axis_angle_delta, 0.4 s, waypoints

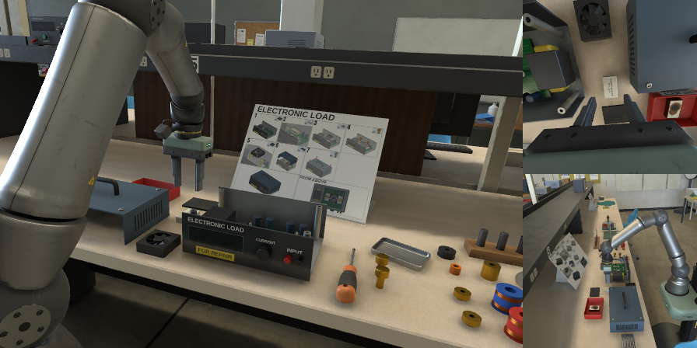R 522 43 98, 0 0 -100, 5 100 0, 50. Base. Camera -194 -362 388, 91 28 -30, 31 -95 6

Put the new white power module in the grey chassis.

position: 0.1 0.2 -7.8; rotation: -0.14 0.09 0.99 0.3
base: 0.0 0.0 0.0
